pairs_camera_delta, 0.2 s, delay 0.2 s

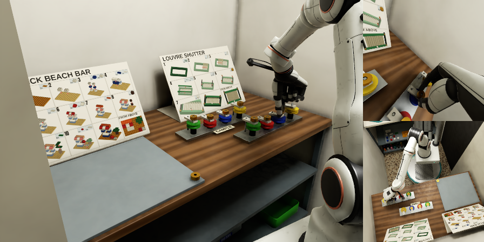R 404 -46 1149, 1 91 41, 66 -32 68, 7, tips 14 46 177, 29 87 178, 9 63 99, -14 59 88, -31 58 80. Base. Camera 1330, -1 -91 -41

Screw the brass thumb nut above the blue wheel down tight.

position x=+0 y=+0 z=+0 rotation rx=+0.0 ry=+0.0 rz=+0.0 grip=+2 thumb thumb_x=+9 thumb_y=-4 thumb_z=-1 index index_x=-7 index_y=+4 index_z=-1 middle middle_x=+0 middle_y=+0 middle_z=+0 ring ring_x=+0 ring_y=+0 ring_z=+0 little little_x=+0 little_y=+0 little_z=+0 | base forward=+0 left=+0 turn_left=+0.0
